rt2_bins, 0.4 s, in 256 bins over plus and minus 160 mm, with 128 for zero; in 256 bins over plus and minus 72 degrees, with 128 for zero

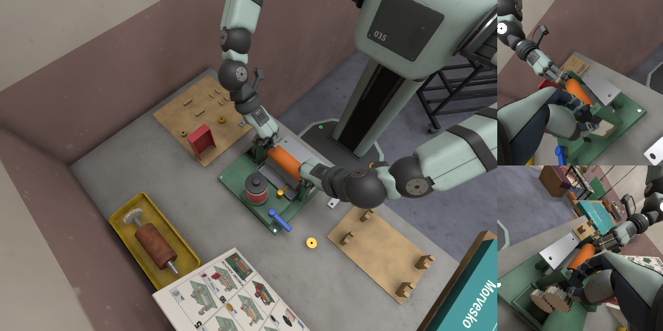R 517 -80 125, 2 0 -100, -2 100 0, 17, tips 13 25 104, 19 55 105, 5 54 105, -9 35 47. L 517 89 125, -9 0 -100, 0 100 0, 17, tips 13 -23 105, 20 -53 106, 5 -53 105, -8 -36 47. Base. Camera 779 166 715, -26 -34 -90, -72 69 -5

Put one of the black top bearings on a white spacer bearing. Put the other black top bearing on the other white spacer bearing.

0 128 128 128 128 128 128 186 128 116 131 128 134 129 128 134 130 128 128 128 128 128 128 128 128 128 184 128 140 131 129 120 130 128 122 130 128 128 128 128 128 128
